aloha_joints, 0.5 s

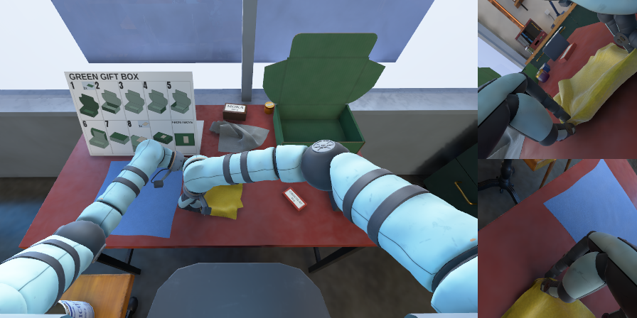R joints 71 2 -93 67 90 -59 8, 347 127 824, 0 -34 -94, 0 94 -34, 0, tips 12 25 104, 15 37 104, 5 38 53. L joints 29 20 -20 62 111 -86 -64, 460 107 825, 1 -35 -94, -1 94 -35, 2, tips 13 -22 104, 15 -34 102, 6 -38 53. Torso joints 343. Base. Head 0 52. Camera 88 1 1464, 58 0 -81, 0 -100 0
[0.514, 0.354, -0.355, 1.080, 1.946, -1.494, -1.113, 0.02, 0.013, -0.022, 0.104, 0.015, -0.034, 0.102, 0.006, -0.038, 0.053, 1.232, 0.029, -1.620, 1.161, 1.568, -1.032, 0.140, 0.00, 0.012, 0.025, 0.104, 0.015, 0.037, 0.104, 0.005, 0.038, 0.053, 0.343, 0.000, 0.000, 0.000, -0.002, 0.909]

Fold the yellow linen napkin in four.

[0.514, 0.354, -0.355, 1.080, 1.945, -1.494, -1.113, 0.19, 0.013, -0.021, 0.104, 0.013, -0.060, 0.105, 0.006, -0.036, 0.062, 1.233, 0.027, -1.619, 1.158, 1.569, -1.033, 0.139, 0.19, 0.013, 0.020, 0.104, 0.013, 0.060, 0.105, 0.005, 0.036, 0.061, 0.343, 0.000, 0.000, 0.000, -0.001, 0.909]
